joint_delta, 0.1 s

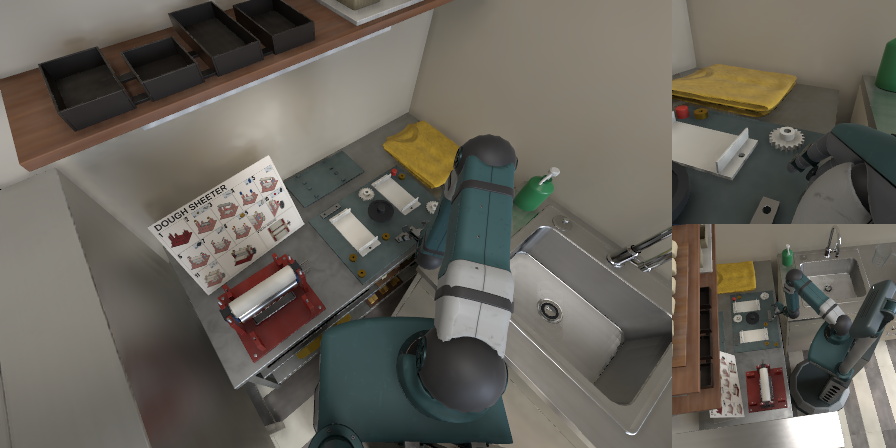R joints 16 72 116 -59 51, 544 -98 71, 49 35 -80, 59 -81 0, 68, tips 15 -10 123, 15 103 124, 7 44 74. Torso joints 884. Base. Camera 9 174 971, 53 1 -85, 1 -100 0

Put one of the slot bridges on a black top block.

R499509490500498501t500500500i500500500m500500500
